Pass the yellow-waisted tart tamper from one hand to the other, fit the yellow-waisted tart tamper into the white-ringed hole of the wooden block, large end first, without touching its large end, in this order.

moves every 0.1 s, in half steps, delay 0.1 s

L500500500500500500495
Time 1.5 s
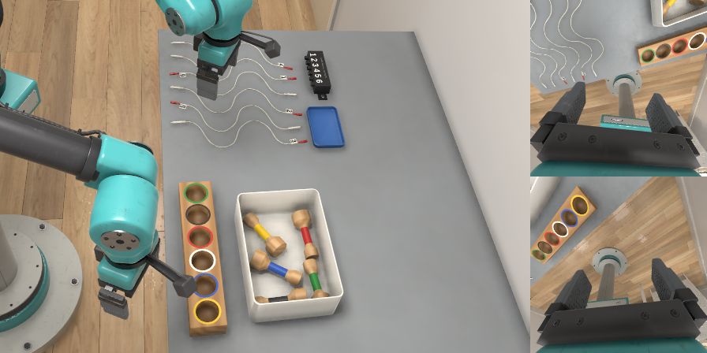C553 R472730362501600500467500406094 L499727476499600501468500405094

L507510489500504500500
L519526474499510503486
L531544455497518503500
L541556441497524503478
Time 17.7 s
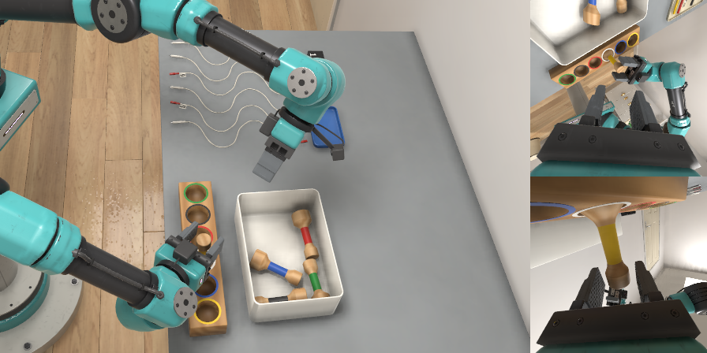C553 R501768409550516585414500551050 L524737428458578453480441422040

hold
R496500495500500500506
R486498479
R475494460500500500512
R466484444
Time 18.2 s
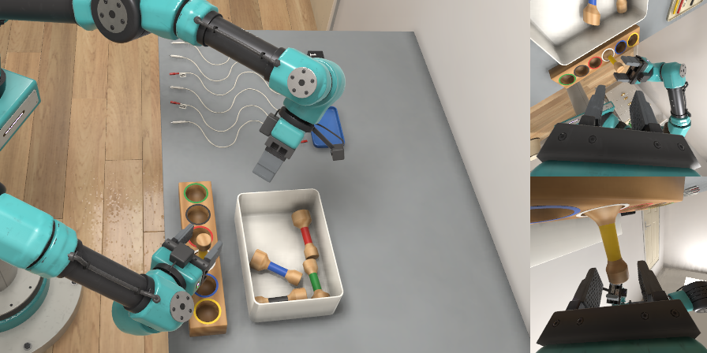C553 R499768406550516585414500551061 L524737428458578453480441422040

R458472436500500500510
R453458438
R454450446500500500504
R463456460
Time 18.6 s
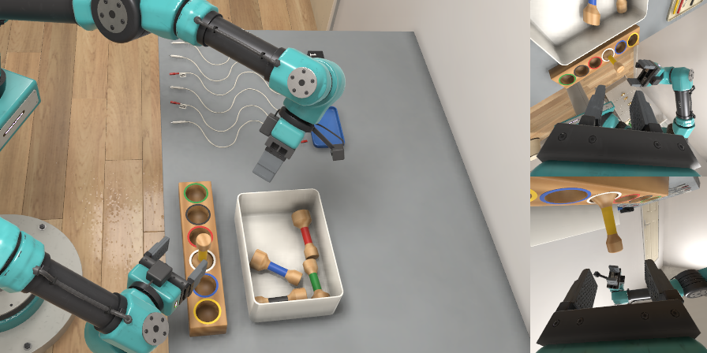C553 R490760393551516585414500551078 L524737428458578453480441422040

R479472476
R490488489
hold
hold
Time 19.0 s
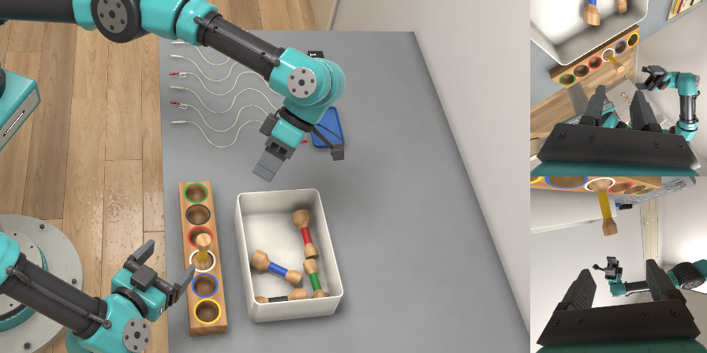C553 R485755388551516585414500551078 L524737428458578453480441422040

hold
hold
hold
hold
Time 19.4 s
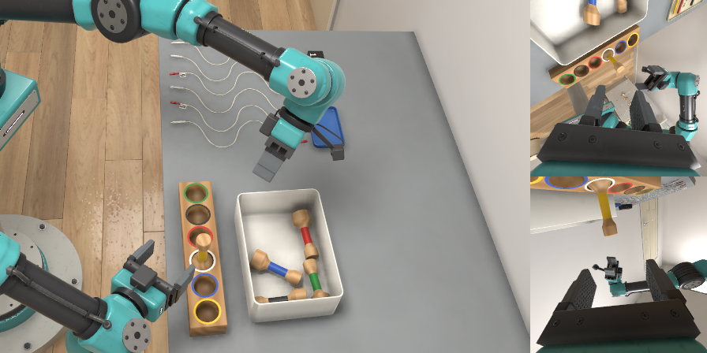C553 R485755388551516585414500551078 L524737428458578453480441422040

hold
hold
hold
hold
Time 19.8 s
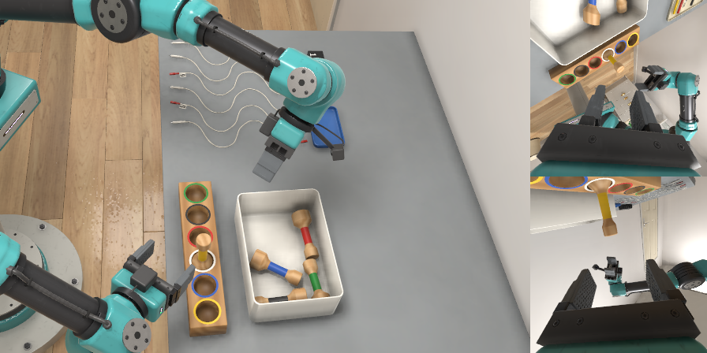C553 R485755388551516585414500551078 L524737428458578453480441422040

done
